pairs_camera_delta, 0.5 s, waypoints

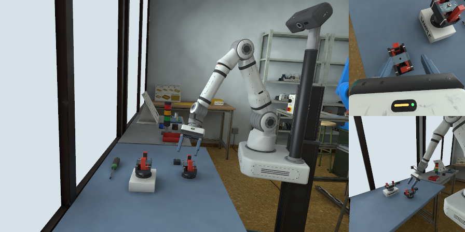R 61 164 1102, -28 86 -41, -95 -20 23, 71. Base. Camera 469, 6 -98 -18

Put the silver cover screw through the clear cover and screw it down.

position x=-22 y=-25 z=+47 rotation rx=+6.0 ry=+37.2 rz=+6.0 grip=-43 | base forward=+0 left=+0 turn_left=+0.0
